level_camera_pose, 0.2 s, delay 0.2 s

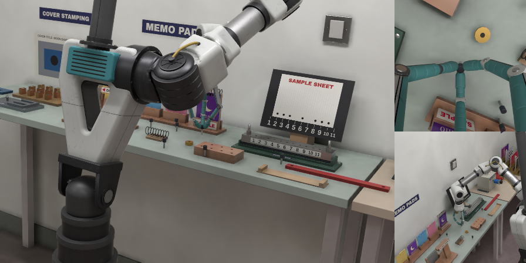R 50 471 1739, 0 100 1, -85 0 53, 7, tips 0 -10 198, 9 5 198, -7 5 198. Base. Camera 530, 2 27 96, 100 -7 0
R512618685500600501415500553007t500500500i500500500m500500500 B500500500

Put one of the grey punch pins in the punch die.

R537612670500600500415500553006t500514495i481489492m518489492
